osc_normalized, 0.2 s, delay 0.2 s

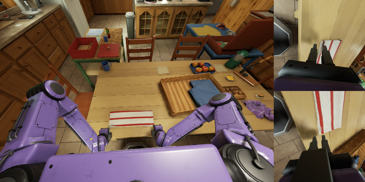R 273 -153 49, 49 0 -87, 87 0 49, 18. L 278 201 46, 52 0 -85, 85 0 52, 19. Base. Camera 122 -4 783, 57 -4 -82, -6 -100 0

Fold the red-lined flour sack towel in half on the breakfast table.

[0.047, -0.073, 0.070, -0.010, 0.098, 0.034, 0.62, 0.035, 0.003, 0.063, 0.015, 0.117, -0.029, 0.59, 0.000, 0.000, 0.000]
